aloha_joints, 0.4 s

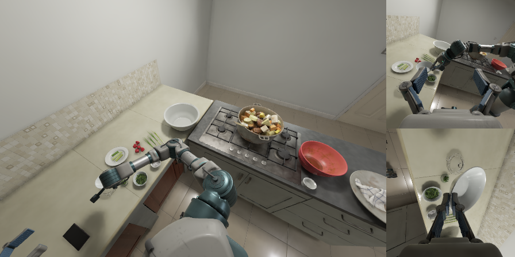R joints 64 22 -71 105 -139 93 -25, 532 -31 257, 48 5 -87, 87 11 49, 4. L joints 26 38 5 115 -66 79 -23, 431 188 477, 16 -98 -13, -94 -19 27, 96. Torso joints 561. Base. Head -57 49. Camera 30 -63 993, 36 -55 -75, -84 -55 0
[0.452, 0.659, 0.080, 2.002, -1.145, 1.372, -0.398, 1.00, 1.117, 0.393, -1.237, 1.835, -2.425, 1.616, -0.435, 0.05, 0.561, 0.000, 0.000, 0.000, -0.989, 0.849]

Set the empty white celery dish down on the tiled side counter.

[0.451, 0.658, 0.080, 2.002, -1.145, 1.371, -0.399, 1.00, 1.019, 0.288, -1.365, 1.728, -2.554, 1.440, -0.479, 0.00, 0.561, 0.000, 0.000, 0.000, -0.989, 0.849]
